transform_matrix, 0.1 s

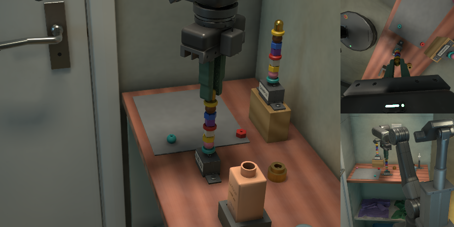R 648 39 1023, -1 0 -100, 97 24 -1, 16. Camera 121 -592 1468, 49 70 -51, 82 -57 0
matrix: -0.243 0.970 -0.008 0.648 0.970 0.243 -0.003 0.039 -0.001 -0.008 -1.000 1.023; gripper: 0.016

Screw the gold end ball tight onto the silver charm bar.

matrix: 0.237 0.971 -0.009 0.648 0.971 -0.237 0.001 0.039 -0.001 -0.009 -1.000 1.023; gripper: 0.012
